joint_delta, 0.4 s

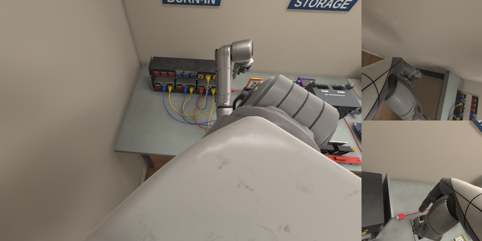R joints 8 17 50 106 -19 -95 38, 315 -726 184, 4 -1 -100, -3 -100 1, 14, tips 15 29 134, 17 72 136, 7 47 80, -11 43 72. L joints -34 56 -51 109 27 28 119, 206 227 51, 33 -93 15, -67 -11 74, 104, tips 9 10 133, 25 -112 135, 6 -113 135, -11 -113 131. Torso joints 911. Base. Head -47 59. Camera 98 -50 751, 36 -38 -85, -73 -69 0

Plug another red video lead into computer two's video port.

R432538514439658616372499t500500500i500500500m500499500r500500500 Lm500500500 B500500500
